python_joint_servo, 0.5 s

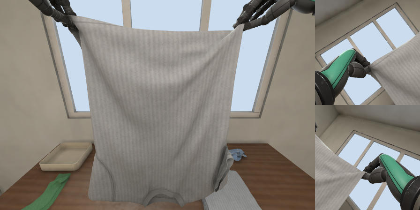R joints 76 40 -7 94 81 -70 -5, 502 -227 1635, 62 54 -56, 43 37 83, 0, tips 17 38 125, 21 52 126, 5 49 125, -12 47 121, -28 49 109. L joints 84 50 -19 109 65 -76 23, 462 211 1635, 71 -30 -64, -59 25 -77, 0, tips 14 -43 124, 22 -50 125, 4 -49 125, -13 -47 122, -28 -49 110. Torso joints 451. Base. Head 0 20. Camera 94 1 1551, 94 0 -34, 0 -100 0
right.servo_j([1.325, 0.706, -0.121, 1.635, 1.416, -1.228, -0.080])
right.gripper.move(0.000)
right.move_thumb(0.017, 0.038, 0.125)
right.move_index(0.021, 0.052, 0.126)
right.move_middle(0.005, 0.049, 0.125)
right.move_ring(-0.012, 0.047, 0.121)
right.move_little(-0.028, 0.049, 0.109)
left.servo_j([1.467, 0.865, -0.334, 1.906, 1.141, -1.333, 0.394])
left.gripper.move(0.000)
left.move_thumb(0.014, -0.043, 0.124)
left.move_index(0.022, -0.050, 0.125)
left.move_middle(0.004, -0.049, 0.125)
left.move_ring(-0.013, -0.047, 0.122)
left.move_little(-0.028, -0.049, 0.110)
torso.move(0.451)
base.move(0.000, 0.000, 0.000)
head.move(0.001, 0.347)

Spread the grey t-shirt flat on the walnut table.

right.servo_j([1.310, 0.673, -0.184, 1.531, 1.255, -1.089, -0.128])
right.move_thumb(0.022, 0.082, 0.098)
right.move_index(0.018, 0.024, 0.112)
right.move_middle(0.005, 0.036, 0.118)
left.servo_j([1.524, 0.778, -0.460, 2.006, 0.979, -1.415, 0.580])
left.move_thumb(0.021, -0.082, 0.099)
left.move_index(0.018, -0.025, 0.112)
left.move_middle(0.005, -0.036, 0.119)
